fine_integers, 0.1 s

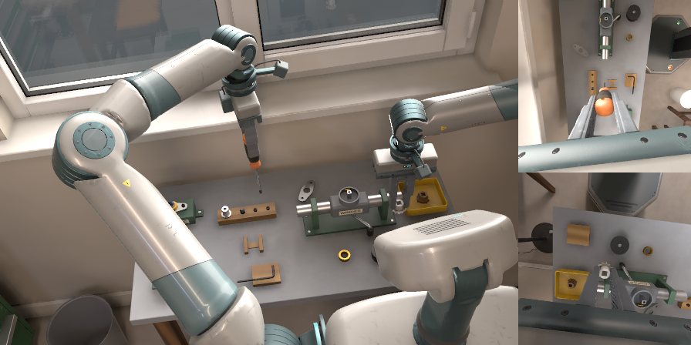R 513 -91 147, -1 0 -100, 3 100 0, 20. L 584 234 332, 0 0 -100, -99 -17 0, 31. Base. Camera -235 191 1151, 67 3 -74, -8 -99 -11
51300,-9114,14749,-413,-31320,50,2049,58443,23432,33244,24011,-20228,24,3101,0,0,0

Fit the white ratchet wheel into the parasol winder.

54729,-4022,15950,-297,-31388,-67,0,58423,23423,33286,24000,-20220,50,2161,10,-3,-1
